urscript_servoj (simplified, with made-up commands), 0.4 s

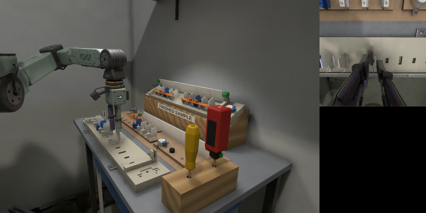R joints -59 104 79 133 73 88 109, 559 -60 81, 0 0 -100, -8 -100 0, 16. Torso joints 619. Base. Camera 276 -690 339, 59 76 -26, 79 -61 1
servoj([-1.0297, 1.8189, 1.3850, 2.3289, 1.2683, 1.5338, 1.9024])
rq_move(221)
set_torso([0.619])
set_base([0.000, 0.000, 0.0000])

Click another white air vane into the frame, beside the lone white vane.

servoj([-0.9999, 1.8080, 1.4108, 2.1014, 1.2880, 1.5874, 2.0922])
rq_move(213)
